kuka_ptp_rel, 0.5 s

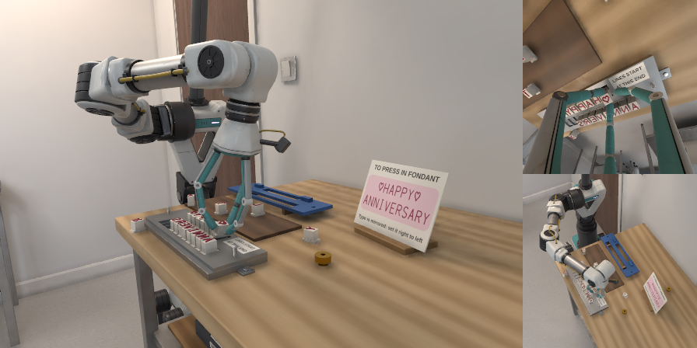R joints 124 29 -107 56 -75 105 -97, 700 -218 48, -20 -12 -97, 53 -85 0, 25, tips 0 -18 200, 15 8 199, -18 11 200. Torso joints 144. Camera 1302 -502 268, -84 52 -19, 53 85 -4

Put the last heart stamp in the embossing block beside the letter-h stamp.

PTP_REL {A1 -0.29, A2 1.06, A3 0.56, A4 1.99, A5 -0.28, A6 -1.98, A7 0.92}
GRIP(23.9)
SET_index({index_x 0.9, index_y 0.3, index_z 0.1})
